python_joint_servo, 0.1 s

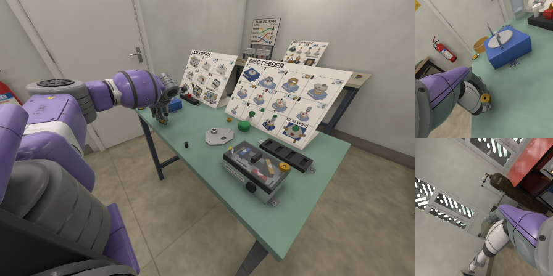R joints 51 118 30 134 -120 74 -5, 454 -298 496, 96 27 5, 28 -95 -11, 96, tips 15 -12 123, 21 106 124, 4 106 125, -13 107 122. L joints 126 88 -100 81 54 -87 96, 397 672 17, 0 0 -100, 18 -98 0, 19, tips 15 -30 124, 24 -64 125, 6 -63 125, -10 -41 58. Torso joints 331. Base. Head 49 37. Camera 169 66 375, 52 60 -61, 76 -65 0
right.servo_j([0.891, 2.057, 0.531, 2.334, -2.100, 1.298, -0.096])
right.gripper.move(0.096)
right.move_thumb(0.015, -0.012, 0.123)
right.move_index(0.021, 0.106, 0.124)
right.move_middle(0.004, 0.106, 0.125)
right.move_ring(-0.013, 0.107, 0.122)
left.servo_j([2.205, 1.539, -1.740, 1.419, 0.947, -1.525, 1.681])
left.gripper.move(0.019)
left.move_thumb(0.015, -0.030, 0.124)
left.move_index(0.024, -0.064, 0.125)
left.move_middle(0.006, -0.063, 0.125)
left.move_ring(-0.010, -0.041, 0.058)
torso.move(0.331)
base.move(0.000, 0.000, 0.000)
head.move(0.863, 0.654)

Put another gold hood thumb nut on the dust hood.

left.servo_j([2.212, 1.541, -1.730, 1.421, 0.944, -1.538, 1.672])
left.gripper.move(0.004)
left.move_thumb(0.017, -0.040, 0.122)
left.move_index(0.023, -0.057, 0.123)
left.move_middle(0.006, -0.059, 0.123)
left.move_ring(-0.010, -0.042, 0.057)
